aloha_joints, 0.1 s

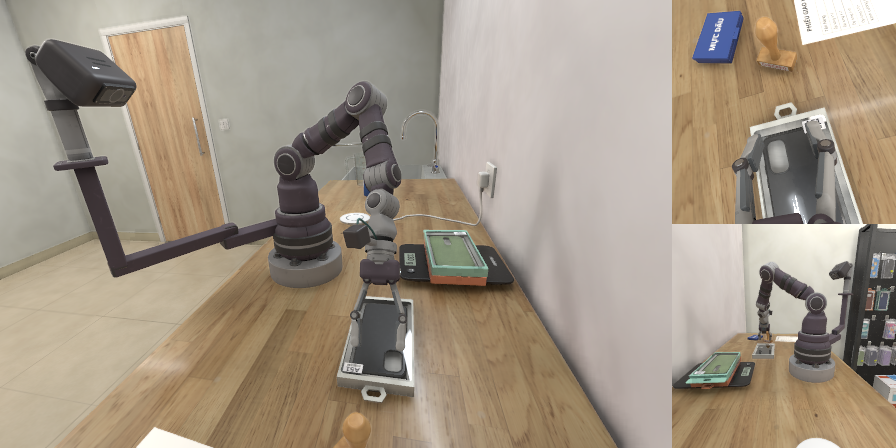R joints -32 52 -35 111 7 2 -118, 328 -79 971, 42 -47 -78, -76 -65 -2, 45. Camera 573 -304 1260, -77 53 -35, 59 81 -7
[-0.552, 0.913, -0.605, 1.936, 0.118, 0.033, -2.056, 0.49]

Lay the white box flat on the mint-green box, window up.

[-0.549, 0.950, -0.600, 1.918, 0.126, 0.028, -2.055, 0.49]
